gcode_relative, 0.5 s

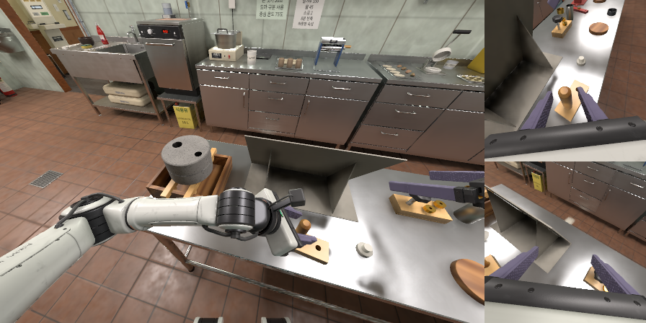R 417 -457 214, 68 19 -71, 26 -97 0, 128. L 337 -165 114, 19 -68 -71, -96 -27 0, 60. Base. Head 0 45. Camera 152 0 547, 71 0 -70, 0 -100 0

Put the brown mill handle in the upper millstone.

T2 G91 G1 X2.5 Y-7.0 Z-15.4
